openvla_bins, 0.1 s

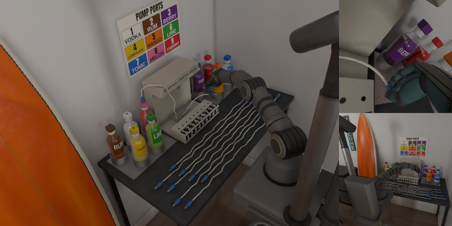R 237 -112 1673, 9 76 65, -16 -63 76, 8, tips 13 27 104, 20 46 105, 5 48 105. Base. Camera 1072, -11 -78 -62

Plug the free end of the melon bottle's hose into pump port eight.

126 128 124 138 125 150 0 128 128 128 128 128 128 128 128 128 128 128 128
